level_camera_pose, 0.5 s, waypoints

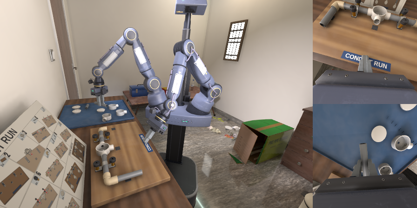R -376 373 927, -1 100 0, 43 0 91, 19. L -36 442 611, -54 75 -38, -58 0 82, 0. Base. Camera 478, 1 36 93, 100 -4 0
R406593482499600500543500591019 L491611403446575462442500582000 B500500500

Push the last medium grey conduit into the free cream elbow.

R423592462500600500508500600000 L493615404447576463442500582000
